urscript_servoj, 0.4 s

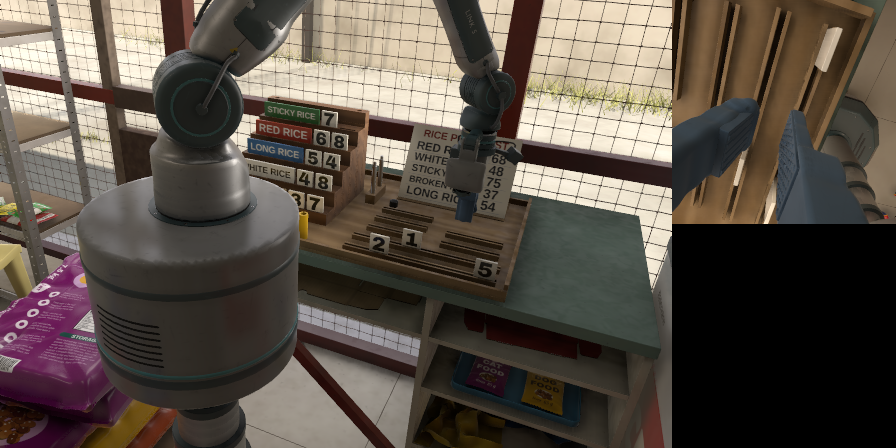R joints 47 37 112 1 31 -138, 376 -371 135, 0 1 -100, -100 -1 0, 20. Torso joints 261. Base. Camera -620 -513 594, 82 35 -45, 41 -91 5
servoj([0.8237, 0.6527, 1.9469, 0.0098, 0.5441, -2.4172])
rq_move(198)
set_torso([0.261])
set_base([0.000, 0.000, 0.0000])

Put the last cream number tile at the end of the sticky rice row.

servoj([0.9399, 0.7553, 1.8635, -0.0058, 0.5196, -2.5194])
set_base([0.000, 0.000, -0.0001])
